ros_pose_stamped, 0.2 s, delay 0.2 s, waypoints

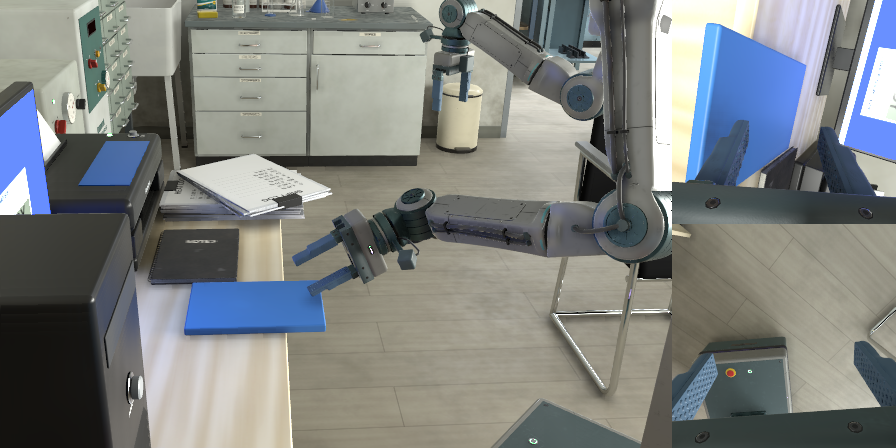R 599 -240 181, 0 0 -100, 0 -100 0, 110. L 399 496 67, 49 77 -41, 19 36 91, 55. Camera -312 1298 630, 58 -71 -41, -77 -64 3
right_pose: {position: {x: 0.5988, y: -0.2397, z: 0.1810}, orientation: {x: 1.000, y: 0.000, z: -0.001, w: 0.001}}
right_gripper: {position: 0.1100}
left_pose: {position: {x: 0.3991, y: 0.4961, z: 0.0665}, orientation: {x: 0.222, y: 0.809, z: 0.521, w: 0.159}}
left_gripper: {position: 0.0549}

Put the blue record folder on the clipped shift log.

right_pose: {position: {x: 0.5992, y: -0.2395, z: 0.1807}, orientation: {x: 1.000, y: 0.000, z: 0.000, w: 0.001}}
left_pose: {position: {x: 0.3649, y: 0.4579, z: 0.0323}, orientation: {x: 0.257, y: 0.697, z: 0.624, w: 0.241}}
